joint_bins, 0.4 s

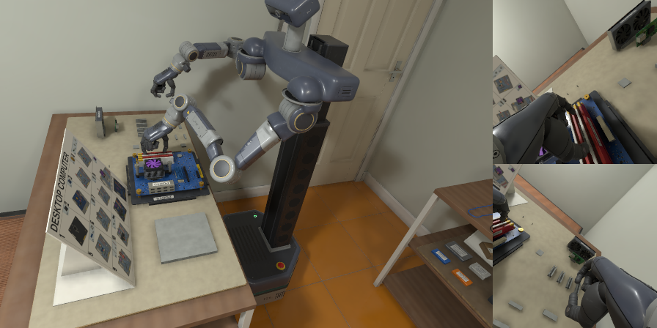R joints 92 89 -87 116 73 -60 29, 431 -352 183, 0 0 -100, 100 0 0, 9, tips 17 30 107, 18 65 108, 7 43 74, -10 41 66, -21 39 59. L joints -5 49 -56 85 8 -94 60, 506 -70 90, 0 0 -100, -100 1 0, 39, tips 16 -10 124, 15 -84 126, 6 -44 74, -10 -40 66, -21 -39 60. Torso joints 540. Base. Camera 601 965 797, -35 -73 -58, -93 34 14

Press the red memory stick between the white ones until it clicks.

127 128 128 127 128 128 128 24 128 128 128 128 128 128 128 128 128 128 128 128 128 128 128 135 118 124 128 122 137 127 106 128 128 128 128 128 128 128 128 128 128 128 128 128 128 128 128 128 128 128
